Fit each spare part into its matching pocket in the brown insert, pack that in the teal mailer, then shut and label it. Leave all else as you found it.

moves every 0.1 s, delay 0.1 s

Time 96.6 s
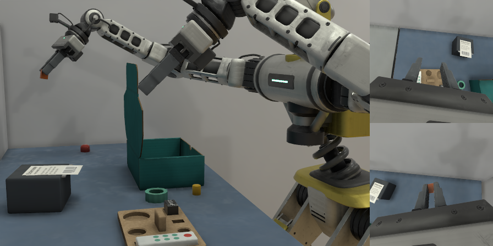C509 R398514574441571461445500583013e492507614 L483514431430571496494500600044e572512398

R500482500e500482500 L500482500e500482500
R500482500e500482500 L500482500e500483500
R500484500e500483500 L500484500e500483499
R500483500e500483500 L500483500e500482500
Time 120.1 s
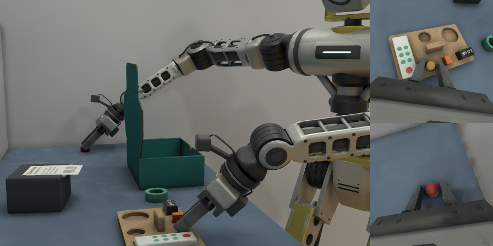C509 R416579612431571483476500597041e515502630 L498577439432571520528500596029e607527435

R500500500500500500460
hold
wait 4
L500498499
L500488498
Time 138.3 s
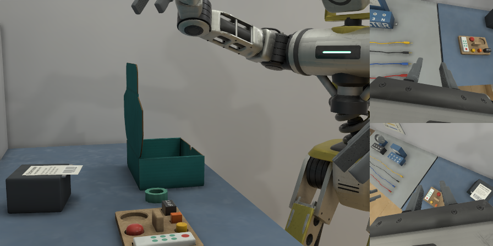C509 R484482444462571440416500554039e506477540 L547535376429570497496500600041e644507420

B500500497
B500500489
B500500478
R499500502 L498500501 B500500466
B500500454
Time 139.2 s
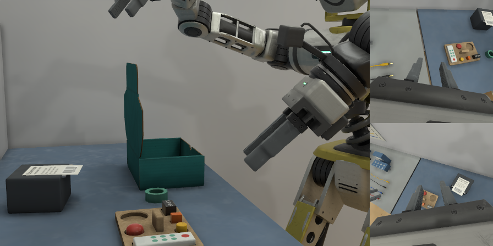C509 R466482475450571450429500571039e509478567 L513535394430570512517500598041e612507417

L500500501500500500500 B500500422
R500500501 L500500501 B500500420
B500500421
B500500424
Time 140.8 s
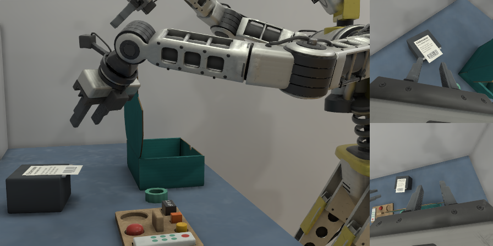C509 R451482562431571483476500597039e534478616 L450535469447571547566500575041e550507434

hold
hold
L512507501500498500504
L524515502500496500509
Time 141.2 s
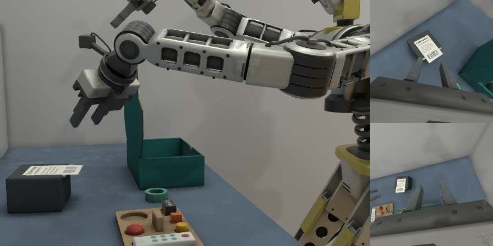C509 R451482562431571483477500597039e534478616 L453537469446571546565500576050e552508433

L528517502500496500500
L525515503500497500504
L523515505
L523515506501498500505
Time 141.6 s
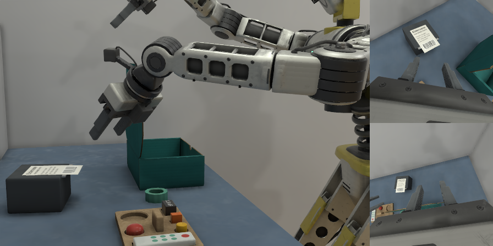C509 R451482562431571483477500597039e534478616 L464543471444571543562500579059e562509426

L523514506
L522514507500498500505
L519514508500498500500
L518514508501497500507
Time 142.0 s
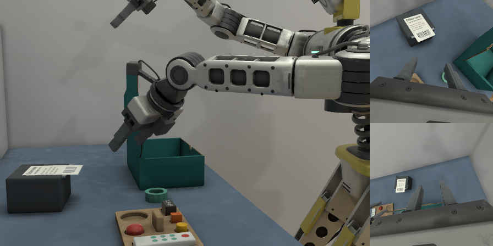C509 R451482562431571483477500597039e534478616 L472549473443570542559500580064e569510422

L517515509501496500500
L515514510500496500507
L513515512499496500500
L512515512499495500505
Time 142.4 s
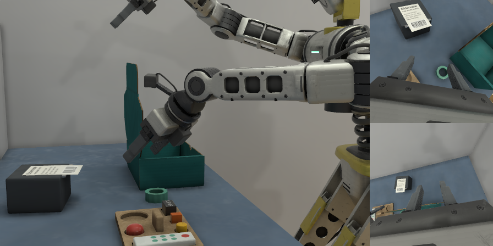C509 R451482562431571483477500597039e534478616 L478555478440570539554500584078e573510420

L510516513500494500500
L509516513500495499500
L508516514500496499500
L507516514500496500500
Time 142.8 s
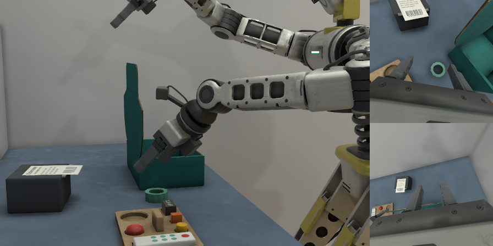C509 R451482562431571483477500597039e534478616 L482562483438571534548500588083e573512421

L507516515500496500500
L506515515500496500500
L504509510
L501503504
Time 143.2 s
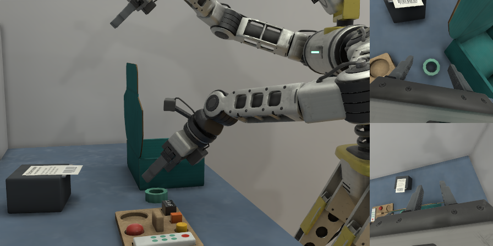C509 R451482562431571483477500597039e534478616 L485567489436570531543500590083e571516422

hold
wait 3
L501500499
hold
hold
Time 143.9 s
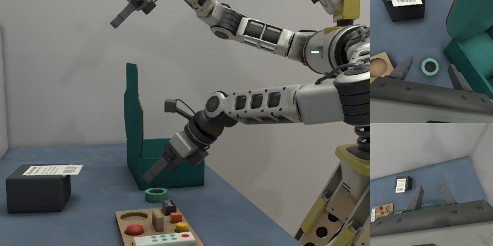C509 R451482562431571483477500597039e534478616 L485567489436571531544500590083e571516422

hold
L496512503500496500484
L494523505500492500479e489513509
L495527505
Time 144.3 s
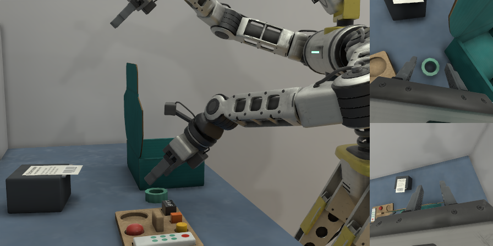C509 R451482562431571483477500597039e534477616 L484572490435571527538500592062e569519424

L497521502500497500500
L500513500
hold
hold
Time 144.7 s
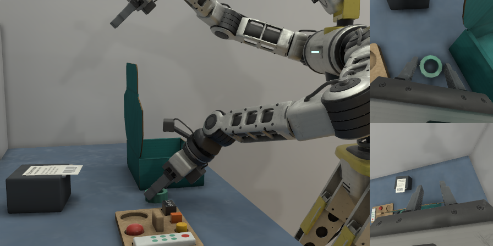C509 R451482562431571483477500597039e534477616 L483578490434571525536500593062e568522426

L500500500500500500460
L500500500500500500460
L500500500500500500460
L500500500500500500490
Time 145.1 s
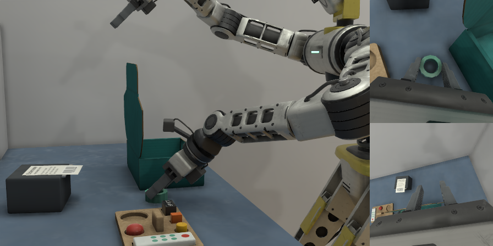C509 R451482562431571483477500597039e534477616 L483578490434571525536500593047e568522426

L500500500500500500490
L500500500500500500490
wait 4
L499487498
L498476494
L496475487500499500500
L495483480
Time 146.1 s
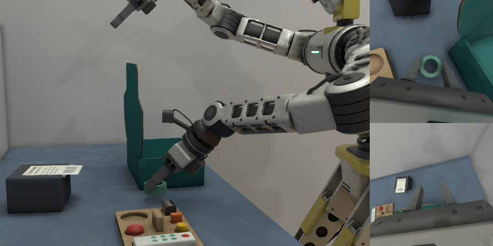C509 R451482562431571483477500597039e534477616 L482571488434571525535500593047e569519424

L494487476501498500500
L494489475501497500500
L494490476500497500500
L494492477499497500500
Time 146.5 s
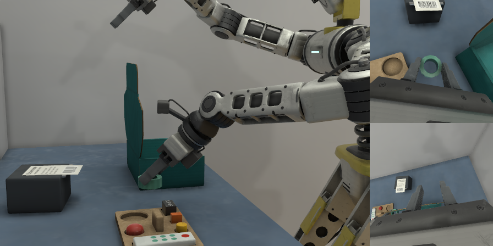C509 R451482562431571483477500597039e534477616 L480566478433571523532499595047e573514421

L494493476499497500500
L494495476500498500500
L495498475500498500500
L497502476500498500500
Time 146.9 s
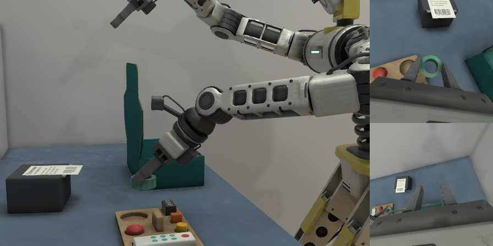C509 R451482562431571483477500597039e534477616 L477564467432571521529500596047e575512420

L499507477
L502512479
L506516480
L508517480
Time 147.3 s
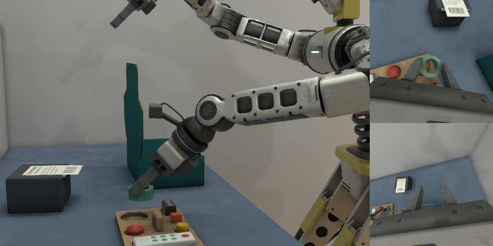C509 R451482562431571483477500597039e534477616 L478568458432571520528500596047e579511418

L506511487
hold
hold
hold
hold
